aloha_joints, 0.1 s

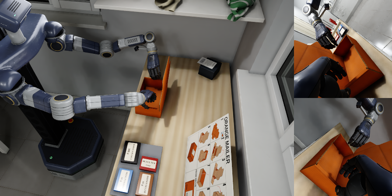R joints 10 97 -114 37 -26 52 91, 686 -1 909, 33 11 -94, -2 99 11, 29, tips 15 25 125, 21 69 125, 4 69 125, -12 69 121, -27 71 109. L joints 22 73 -21 34 66 -92 -98, 681 234 908, 33 -10 -94, -2 99 -11, 29, tips 14 -24 124, 21 -68 125, 4 -69 125, -12 -69 121, -27 -71 109. Torso joints 486. Base. Camera 854 -753 1872, -15 63 -76, 98 21 -1
[0.386, 1.276, -0.359, 0.591, 1.154, -1.599, -1.706, 0.30, 0.014, -0.024, 0.124, 0.021, -0.068, 0.125, 0.004, -0.069, 0.125, -0.012, -0.069, 0.121, -0.027, -0.071, 0.109, 0.166, 1.691, -1.983, 0.652, -0.455, 0.916, 1.586, 0.30, 0.015, 0.025, 0.125, 0.021, 0.069, 0.125, 0.004, 0.069, 0.125, -0.012, 0.069, 0.121, -0.027, 0.071, 0.109, 0.486, 0.000, 0.000, 0.000]

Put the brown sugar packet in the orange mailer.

[0.416, 1.216, -0.351, 0.718, 1.148, -1.599, -1.618, 0.33, 0.015, -0.022, 0.124, 0.021, -0.071, 0.125, 0.004, -0.071, 0.125, -0.012, -0.071, 0.121, -0.027, -0.073, 0.109, 0.181, 1.696, -1.981, 0.674, -0.452, 0.905, 1.595, 0.34, 0.015, 0.022, 0.125, 0.021, 0.072, 0.125, 0.004, 0.072, 0.125, -0.013, 0.072, 0.122, -0.027, 0.074, 0.109, 0.486, 0.000, 0.000, 0.000]
